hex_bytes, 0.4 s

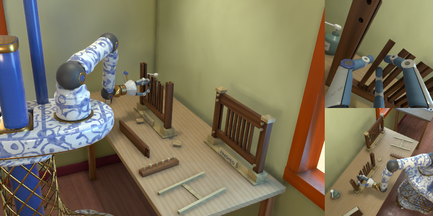R -57 739 1818, 83 0 55, 55 -5 -83, 28, tips 0 -23 147, 19 11 147, -18 11 146. Base. Camera 1635, 2 44 90, 100 -4 0

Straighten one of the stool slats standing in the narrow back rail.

8007FC74B8017FD7F1CD6800800800800800800800800800800800800
